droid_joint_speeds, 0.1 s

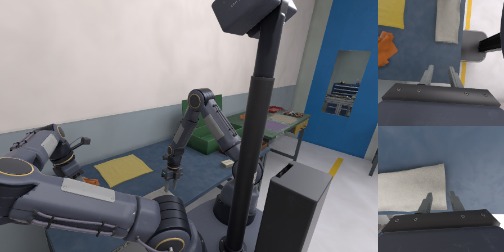R joints -22 52 -25 107 16 25 -7, 443 -136 845, 0 13 -99, -3 -99 -13, 43. L joints 58 43 73 91 -42 77 -70, 469 273 1049, 0 -34 -94, -100 0 0, 38. Torso joints 570. Base. Camera -239 452 1523, 66 -68 -33, -70 -71 6

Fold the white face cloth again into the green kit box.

[0.00, 0.01, 0.00, 0.00, 0.01, -0.01, 0.00, 0.60, 0.01, 0.00, 0.00, -0.01, 0.01, 0.01, -0.02, 0.65, 0.000, 0.000, 0.000, 0.00]
